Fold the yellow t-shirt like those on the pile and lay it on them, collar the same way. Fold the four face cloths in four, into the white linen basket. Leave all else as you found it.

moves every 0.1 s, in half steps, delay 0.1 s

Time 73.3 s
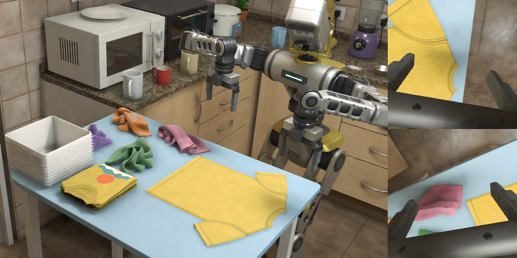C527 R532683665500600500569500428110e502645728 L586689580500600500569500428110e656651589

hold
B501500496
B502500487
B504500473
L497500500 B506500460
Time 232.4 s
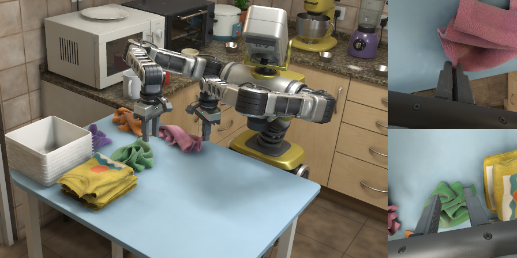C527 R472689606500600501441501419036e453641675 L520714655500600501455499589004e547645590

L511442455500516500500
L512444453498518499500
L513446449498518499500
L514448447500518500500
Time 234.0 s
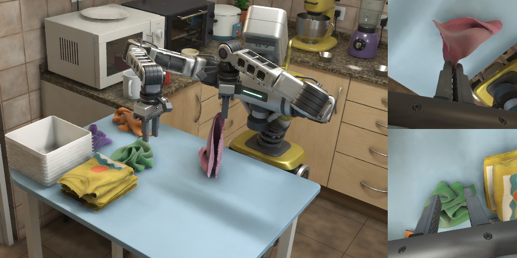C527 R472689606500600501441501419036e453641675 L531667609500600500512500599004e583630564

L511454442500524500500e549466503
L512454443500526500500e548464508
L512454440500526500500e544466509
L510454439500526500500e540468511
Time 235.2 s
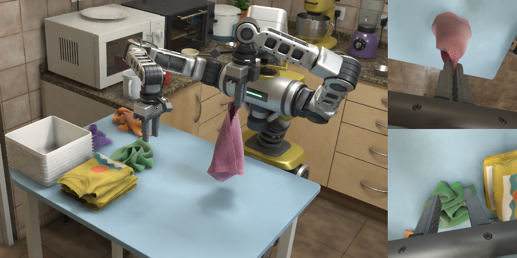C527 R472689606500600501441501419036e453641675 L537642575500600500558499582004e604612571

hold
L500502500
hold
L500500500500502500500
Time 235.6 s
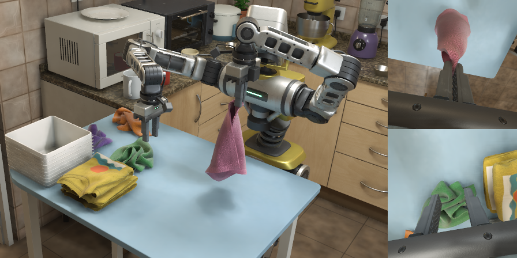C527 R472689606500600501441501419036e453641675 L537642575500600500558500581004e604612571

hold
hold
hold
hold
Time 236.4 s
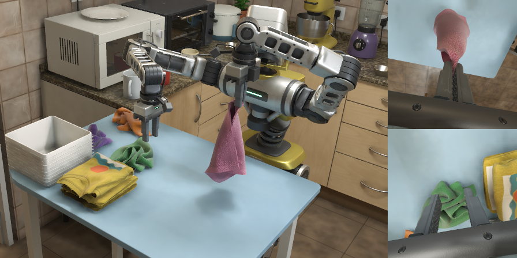C527 R472689606500600501441501419036e453641675 L537642575501600500558500581004e604612571

hold
hold
hold
hold
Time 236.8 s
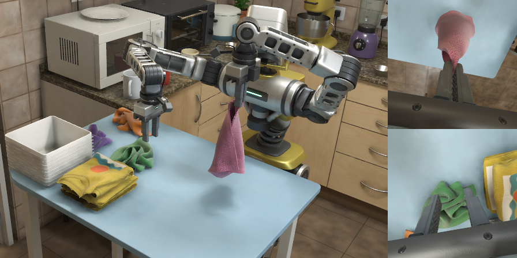C527 R472689606500600501441501419036e453641675 L537642575501600500558500581004e604612571

hold
hold
hold
hold
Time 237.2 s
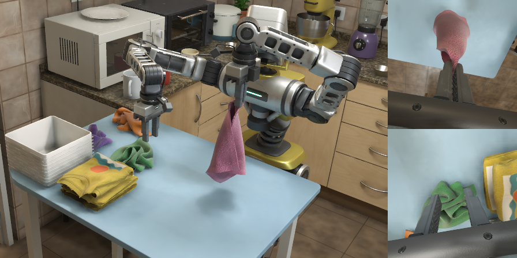C527 R472689606500600501441501419036e453641675 L537642575501600500558500581004e604612571

hold
hold
hold
hold
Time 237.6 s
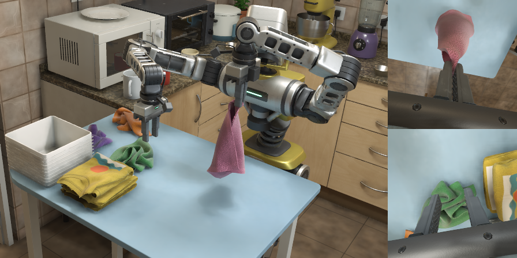C527 R472689606500600501441501419036e453641675 L537642575501600500558500581004e604612571

hold
hold
hold
hold
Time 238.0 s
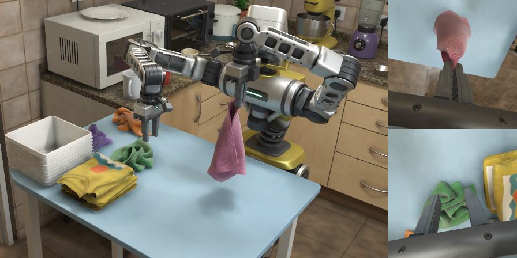C527 R472689606500600501441501419036e453641675 L537642575501600500558500581004e604612571

hold
hold
hold
hold
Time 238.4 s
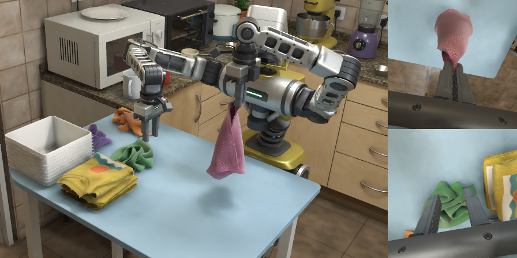C527 R472689606500600501441501419036e453641675 L537642575501600500558500581004e604612571

hold
hold
hold
hold
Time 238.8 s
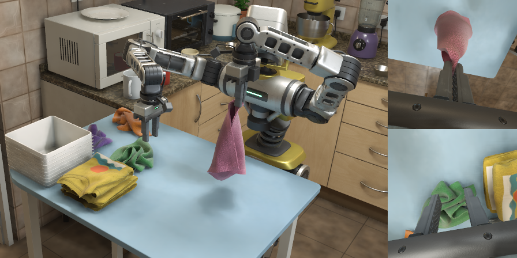C527 R472689606500600501441501419036e453641675 L537642575501600500558500581004e604612571

hold
hold
hold
hold
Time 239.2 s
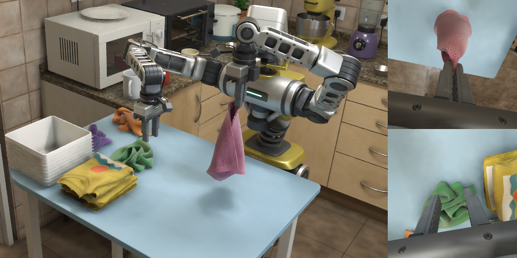C527 R472689606500600501441501419036e453641675 L537642575501600500558500581004e604612571

hold
hold
R504498501497500495500 L500500500500494500500
R512498502490502490500 L500498500500486500500
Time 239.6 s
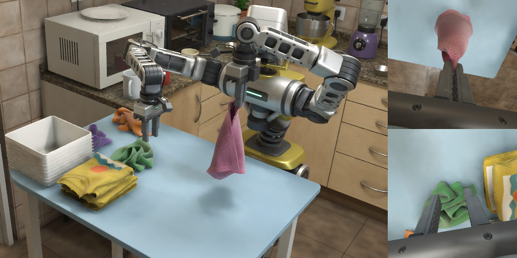C527 R472689606501600500441501419036e453641675 L537642575501600500558500581004e604612571

R517498504487502484500 L497498500500478500500
R522496505485502480500 L497498500500472500500
R525496504482504478500 L498498499500470500500
R526496503482504478500 L498498499499468502500
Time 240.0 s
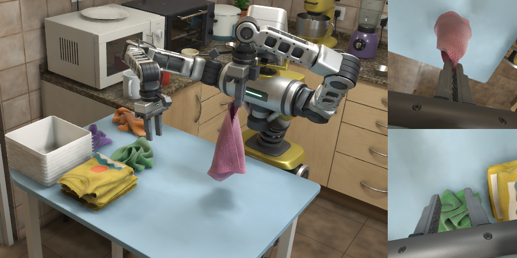C527 R476688607513599490440500420036e451643680 L536641575501600500543499590004e604611572

R524496502482502478500 L498498499499468502500
R524496502483502476496 L498498499500468500500
R524496502483504476500 L498498499500468500500
R527498501482504478500 L499498502500468500500
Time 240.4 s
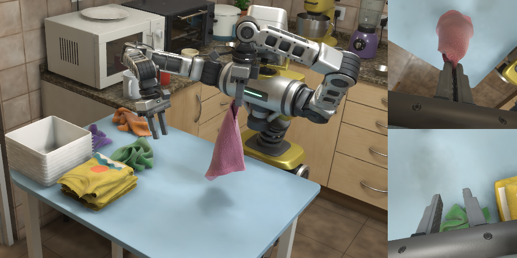C527 R481687607528593477438500421032e449648688 L536641574500600500521500598004e604610573

R527498501482502478500 L499498502500468500500e502488514
R526496500482502478500 L498498499500466500500
R527496498482504478500 L498496499500468500500
R527496498482504478500 L498498499500468500500
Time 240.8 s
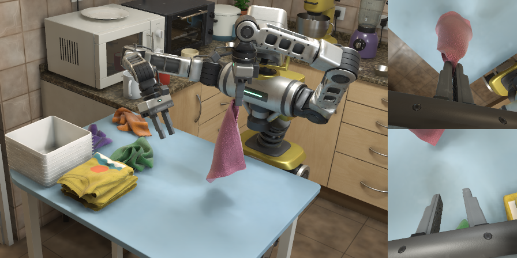C527 R487687607542583464436499423032e448653695 L536641574500600500497500600004e605608575

R527498498482502478500 L498498499500468500500
R527498498482502478500 L497498500500468500500
R528498497483502479500 L497498500500468500500
R528498497484502482500 L497498500500468500500
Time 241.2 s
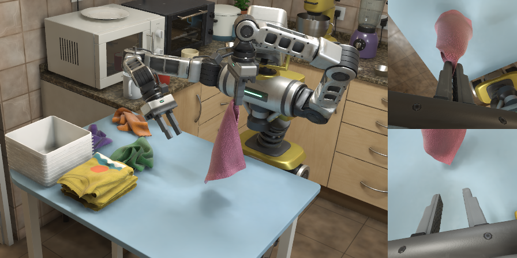C527 R493686607554570453435499424032e448658702 L535640574500600500475500597004e604606576

R529498495484504482500 L498498499500468500500
R529498495484504482500 L498498499498468499500
R529498495485502483500 L498498499499468502500
R529498495484502485500e502510514 L497498500499468502500
